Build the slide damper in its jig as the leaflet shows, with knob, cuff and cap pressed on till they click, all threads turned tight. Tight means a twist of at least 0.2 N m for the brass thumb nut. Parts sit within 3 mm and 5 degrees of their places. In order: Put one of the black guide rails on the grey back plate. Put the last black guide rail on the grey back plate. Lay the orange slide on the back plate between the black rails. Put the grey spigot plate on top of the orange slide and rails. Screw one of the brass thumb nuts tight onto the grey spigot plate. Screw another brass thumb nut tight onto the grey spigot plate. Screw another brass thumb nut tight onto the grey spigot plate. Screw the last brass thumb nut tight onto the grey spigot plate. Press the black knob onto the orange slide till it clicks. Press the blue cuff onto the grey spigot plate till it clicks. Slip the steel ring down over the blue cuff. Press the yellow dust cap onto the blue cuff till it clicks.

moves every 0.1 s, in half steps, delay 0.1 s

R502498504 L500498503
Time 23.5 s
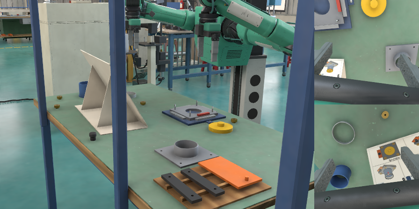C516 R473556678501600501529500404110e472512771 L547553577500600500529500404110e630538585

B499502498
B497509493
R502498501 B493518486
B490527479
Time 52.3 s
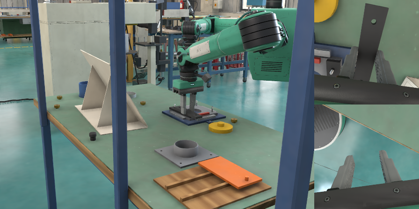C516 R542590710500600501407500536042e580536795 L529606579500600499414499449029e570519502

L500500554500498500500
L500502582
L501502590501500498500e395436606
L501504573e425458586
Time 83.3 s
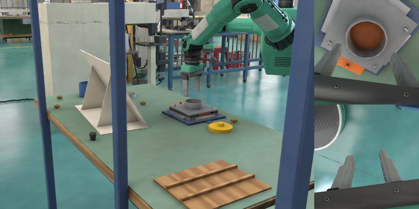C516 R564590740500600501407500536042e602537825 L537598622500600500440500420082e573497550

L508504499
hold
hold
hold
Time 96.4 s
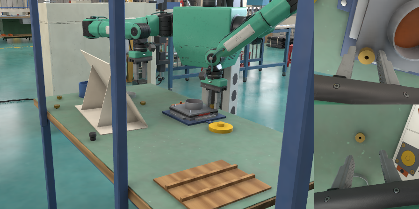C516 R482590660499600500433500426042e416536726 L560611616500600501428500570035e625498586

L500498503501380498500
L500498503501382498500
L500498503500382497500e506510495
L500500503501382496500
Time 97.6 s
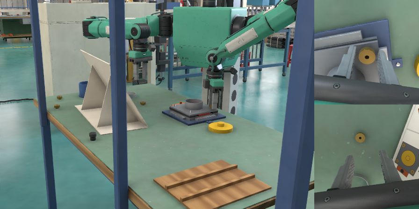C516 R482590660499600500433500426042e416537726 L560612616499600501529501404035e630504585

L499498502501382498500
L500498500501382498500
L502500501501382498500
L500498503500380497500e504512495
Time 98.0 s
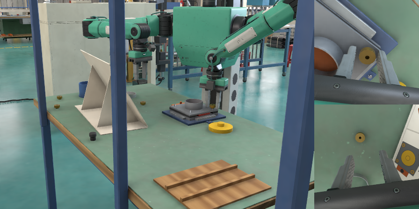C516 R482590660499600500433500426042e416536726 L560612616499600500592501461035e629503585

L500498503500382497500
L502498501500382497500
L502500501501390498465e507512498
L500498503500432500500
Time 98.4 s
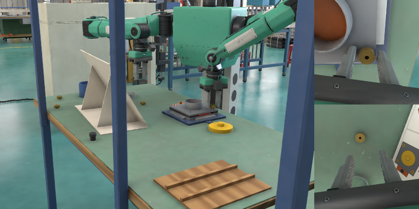C516 R482590660499600500433500426042e416536726 L560612616500600500589500546035e630505584

L500498503500484500500
L500498503500546500500
L500498503499594502500e496494499
L500498503500616503500
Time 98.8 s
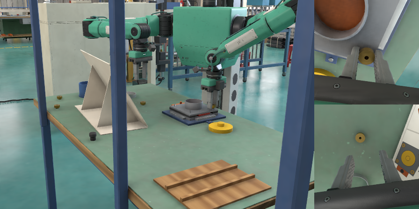C516 R482590660499600500433500426042e416536726 L560612616500600500580500560025e630505584

L500498503500620503500
L499498502499620504500
L499498502499618504500e499494502
L499498502501618506500
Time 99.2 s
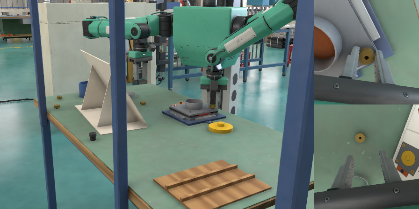C516 R482590660499600500433500426042e416536726 L560612616501600500597500477025e628502585

L499498502501618506500
L499498502501620506500e496492502
L499498502502618504500
L498498503502620504500e497496500
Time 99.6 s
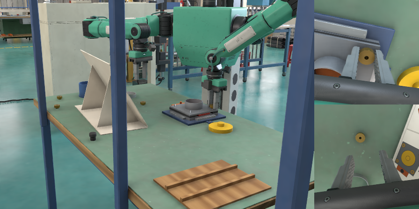C516 R482590660499600500433500426042e416536726 L560612616500600500545500411025e627500585

L498498503502616504500
L499498502502618504500
L500498503502620504500
L500498503500618503500e497496500
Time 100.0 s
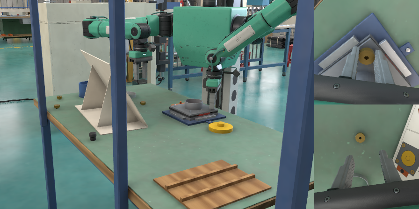C516 R482590660499600500433500426042e416536726 L560612616500600501460501408025e625498586

L500498503499618504500
L500498503499618504500
L500498503499618504500
L500498503499620504500e490496503
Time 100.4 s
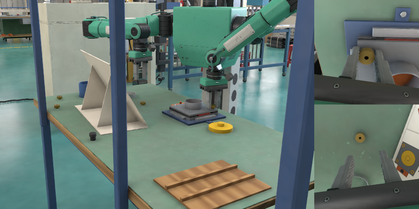C516 R482590660499600500433500426042e416536726 L560612616500600501404500472024e624497586

L500498503499618504500
L500498503499618504500
L500498503499616504500e497498500
L500498503502618504500
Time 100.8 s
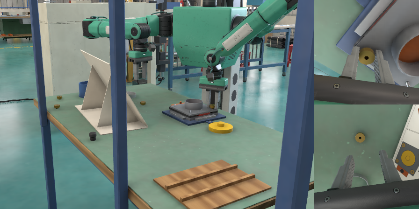C516 R482590660499600500433500426042e416536726 L560612616501600500417501556024e621494587

L502498501502618504500
L502498501502620504500e520522493
L500498503500612503500e525528489
L502498501500570503500
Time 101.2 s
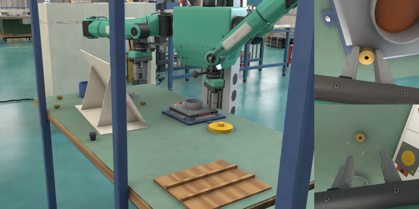C516 R481590660500600500433500426042e416536726 L560612616501600500490500599024e622495587

L502498501502526501500
hold
hold
hold
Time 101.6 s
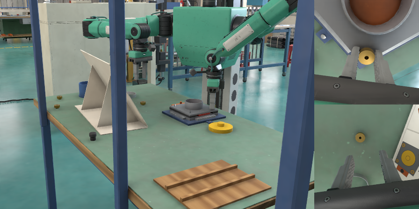C516 R482590660499600500433500426042e416536726 L560612616500600500521500598024e624497586

hold
L500498503501450498510
L500498503501402498500
L500498503501382498500e509514494
L502498501501380498500
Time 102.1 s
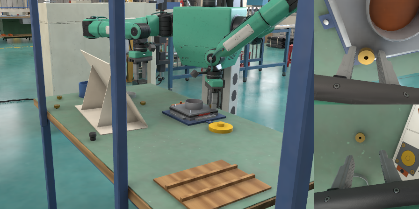C516 R482590660499600500433500426042e416536726 L560612616500600500476500597034e624497586

L503500502501382498500
L500500503501384498500e504512498
L500498503501380496500
L502498501501380496500e505514496
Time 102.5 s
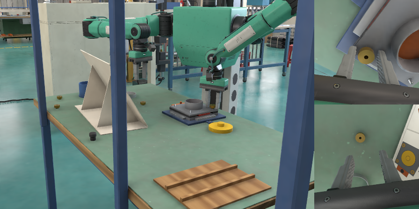C516 R482590660499600500433500426042e416536726 L560612616500600501410499543034e626499586

L502498501500382497500
L500500503501382498500
L500498503501382498500e507512498
L499498502500382497500
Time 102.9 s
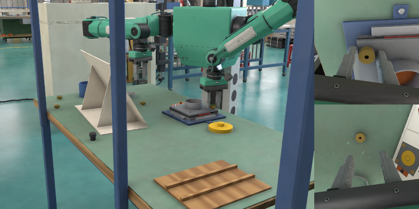C516 R482590660499600500433500426042e416536726 L560612617500600501409500458034e628501585

L502498501500380497500e504514498
L502500501500380497500
L502500501501380498500e507516498
L499498502501380498500
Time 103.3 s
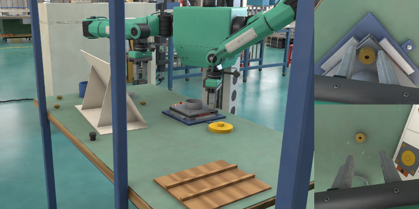C516 R482590660499600500433500426042e416537726 L560612616499600501474500403034e629504585

L500498503501380498500e488486503
L502498501501380496500
L499498502501380496500
L502498501501382498500e507514498
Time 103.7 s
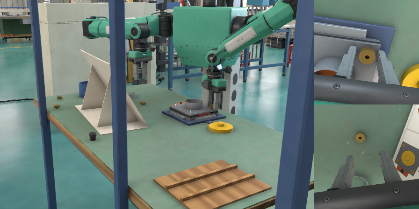C516 R482590660499600500433500426042e416536726 L560612616500600500559501419034e628502585

L502498501501382498500
L502500501500382497500e506516495
L500500503500382497500e496502499
L500498503500390497466e485482504
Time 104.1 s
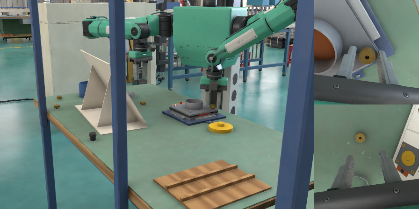C516 R482590660499600500433500426042e416536726 L560612616500600500600500493034e630505584

L502496501500430500500
L500498500500484500500
L502498501499546502500
L502498501499594502500
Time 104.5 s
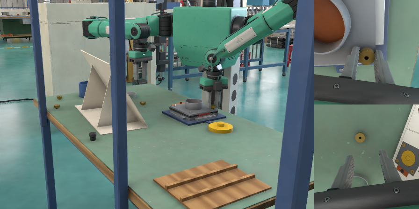C516 R482590660499600500433500426042e416537726 L560612616500600500596500528025e628502585

L499498502500614503500
L499498502500618503500
L499498502499620504500e497494500
L499498502501620506500
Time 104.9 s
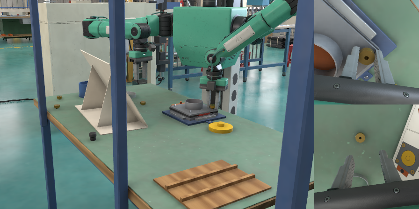C516 R482590660499600500433500426042e416537726 L560612616501600500585500448025e626499586

L499498502501618506500
L499498502501618506500
L498498503501620506500e499496502
L498498503502620504500
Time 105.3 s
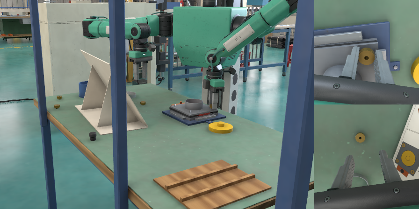C516 R482590660499600500433500426042e416536726 L560612616500600500514500401025e624497586

L499498502502618504500
L499498502502618504500
L500498503500618503500e497498500
L500498503500618503500
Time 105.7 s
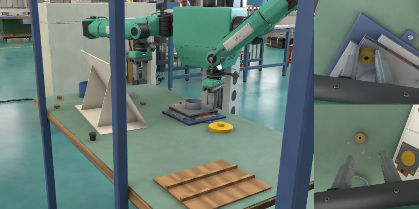C516 R482590660499600500433500426042e416536726 L560612616500600501433501426025e623495587

L500498503500620503500
L500498503499618504500
L500498503499622504500e516520492
L500498503501622506500e521528491
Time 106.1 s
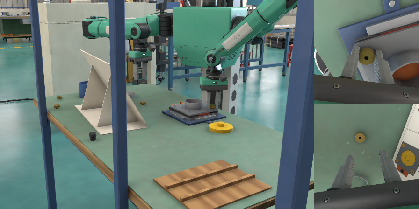C516 R481590660499600500433500426042e416536726 L560612616501600501400501505025e621494587

L500498503501618506500
L500498503499618504500e497498500
L500498503499620504500
L502498501502620504500
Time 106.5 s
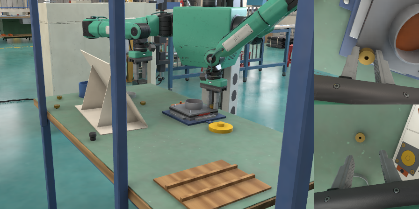C516 R482590660499600500433500426042e416536726 L560612616501600500440501580025e622496587

L502498501502618504500
L502498501502612504500e502498501
L500498503500570503500
hold
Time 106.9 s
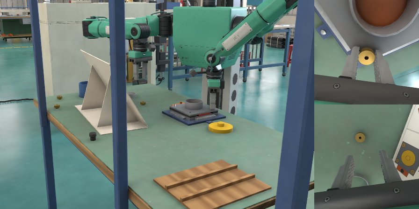C516 R482590660499600500433500426042e416536726 L560612616500600500517500598024e621494587

hold
hold
L502498501501452498510
L502498501501402498500
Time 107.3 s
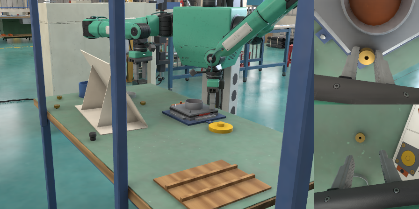C516 R482590660499600500433500426042e416536726 L560612616500600500518500598024e621494587

L500498503501382498500e512514494
L500498503501382498500
L502498501500382497500
L502500501500382497500e505512496
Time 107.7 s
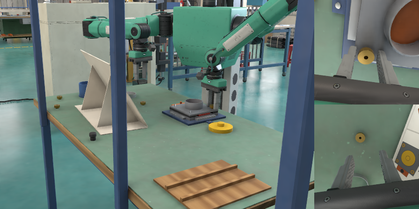C516 R482590660499600500433500426042e416536726 L560612616500600501438499578034e623496587

L500500503500380497500
L500498503501382498500
L500498503501380498500e508512496
L502498501500380497500
